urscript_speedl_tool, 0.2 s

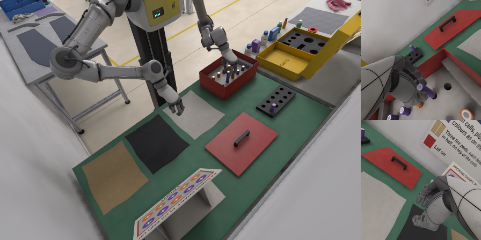R -103 724 624, 0 100 0, 66 0 -75, 30, tips 15 27 134, 26 73 135, 6 74 135, -11 43 71. L 215 789 954, 0 100 0, -66 0 76, 12, tips 16 -36 134, 25 -65 135, 6 -64 135, -11 -47 60. Base. Camera 1727, -9 79 61, 99 11 0

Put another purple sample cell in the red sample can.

speedl(in_tool([0.000, 0.000, 0.000, 0.00, 0.00, 0.00]), a=5) # right
rq_move(181) # right
set_thumb([0.000, 0.000, 0.000]) # right
set_index([0.000, 0.000, 0.000]) # right
set_middle([0.000, 0.000, 0.000]) # right
set_ring([0.000, 0.000, 0.000]) # right
speedl(in_tool([0.001, 0.001, 0.005, 0.00, 0.00, 0.00]), a=5) # left
rq_move(255) # left
set_thumb([0.000, -0.016, -0.006]) # left
set_index([0.000, 0.010, -0.002]) # left
set_middle([0.000, 0.005, -0.005]) # left
set_ring([0.000, 0.000, 0.000]) # left
set_base([0.000, 0.000, 0.00])
